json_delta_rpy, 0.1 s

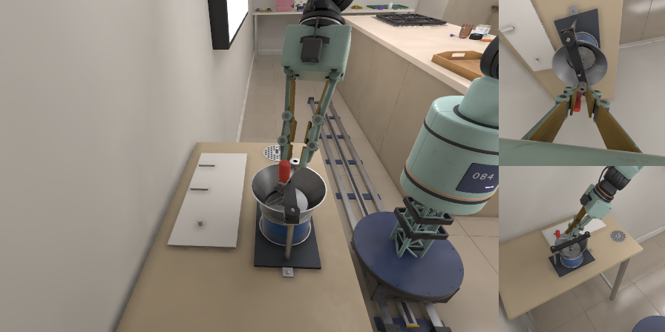R 383 -652 235, 55 -17 -82, 34 94 3, 22. Camera 810 -715 527, -80 -6 -60, -6 100 -2

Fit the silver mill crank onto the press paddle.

{"arm": {"position": {"x": -1.2, "y": -0.6, "z": -4.0}, "rotation": {"roll": 0.0, "pitch": 0.0, "yaw": 0.5}, "grip": 0.06}}
